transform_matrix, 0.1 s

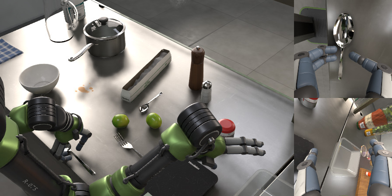R 588 -430 150, 70 -31 -65, 36 -63 69, 126, tips 0 -75 146, 12 74 147, -12 74 147. L 355 0 9, -1 5 -100, 100 -1 -1, 26, tips 0 22 129, 12 -21 130, -12 -21 130. Camera -15 -760 916, 51 56 -65, 72 -69 -3
right matrix: 0.618 0.358 0.700 0.588 0.712 -0.632 -0.306 -0.430 0.332 0.688 -0.646 0.150; gripper: 0.126; thumb: 0.000 -0.075 0.146; index: 0.012 0.074 0.147; middle: -0.012 0.074 0.147
left matrix: 0.006 1.000 -0.013 0.355 0.999 -0.005 0.054 0.000 0.054 -0.014 -0.998 0.009; gripper: 0.026; thumb: 0.000 0.022 0.129; index: 0.012 -0.021 0.130; middle: -0.012 -0.021 0.130

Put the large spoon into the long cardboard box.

right matrix: 0.618 0.358 0.700 0.587 0.713 -0.631 -0.306 -0.430 0.332 0.688 -0.645 0.150
left matrix: 0.008 1.000 -0.030 0.355 0.998 -0.006 0.069 0.000 0.069 -0.031 -0.997 -0.010; thumb: 0.000 0.022 0.130; index: 0.012 -0.021 0.131; middle: -0.012 -0.021 0.131
